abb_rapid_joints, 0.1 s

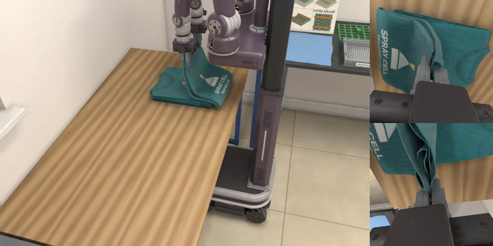R joints -23 1 55 118 3 9 -71, 250 -107 202, -5 -1 -100, 100 1 -5, 8. L joints -25 3 52 119 4 9 112, 252 98 206, -5 1 -100, 100 1 -5, 10. Torso joints 829. Base. Camera -207 1493 1090, 25 -72 -65, -96 -29 -4
T_ROB_R: MoveAbsJ [-22.8,0.9,55.3,117.7,3.1,9.0,-71.1], vmax, fine, tool0;
T_ROB_R: g_MoveTo 8.2;
T_ROB_L: MoveAbsJ [-24.9,2.9,51.7,118.9,3.7,9.1,111.7], vmax, fine, tool0;
T_ROB_L: g_MoveTo 9.7;
Set_torso [829.3];
Set_base [0.0,0.0,0.0];

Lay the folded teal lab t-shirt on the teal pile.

T_ROB_R: MoveAbsJ [-21.5,6.0,55.1,112.4,3.3,11.0,-72.4], vmax, fine, tool0;
T_ROB_R: g_MoveTo 6.2;
T_ROB_L: MoveAbsJ [-23.3,8.2,51.4,113.8,2.8,11.2,111.0], vmax, fine, tool0;
T_ROB_L: g_MoveTo 7.2;
Set_base [0.1,0.0,0.0];
